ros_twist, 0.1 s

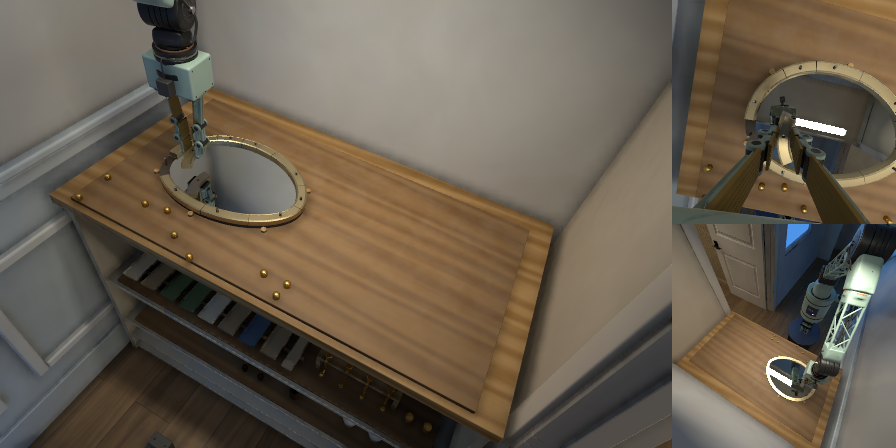R 826 221 99, 1 -1 -100, 10 -99 1, 26. Base. Camera 168 -455 817, 63 25 -73, 47 -88 10

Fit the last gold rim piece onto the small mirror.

twist: {linear: {x: -0.064, y: 0.147, z: -0.018}, angular: {x: 0.06, y: -0.01, z: 0.69}}
gripper: {position: 0.016}
cmd_vel: {linear: {x: 0.000, y: 0.000}, angular: {z: 0.00}}
